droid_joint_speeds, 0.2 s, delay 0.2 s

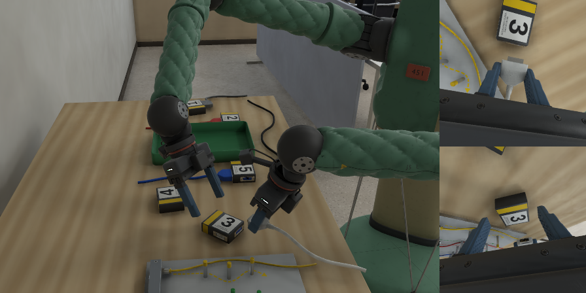R joints -60 134 42 86 144 -55 -74, 878 -336 61, 3 48 -88, -100 8 0, 79. L joints 89 10 -87 72 99 -74 -34, 881 -203 64, -3 -37 -93, -100 8 0, 39. Torso joints 511. Camera 1557 114 643, -75 -46 -48, -52 85 0

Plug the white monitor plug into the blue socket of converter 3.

[-0.12, 0.04, 0.02, 0.00, -0.02, 0.12, -0.01, 0.29, -0.09, -0.06, -0.02, -0.05, -0.07, 0.06, -0.01, 0.76, 0.001]
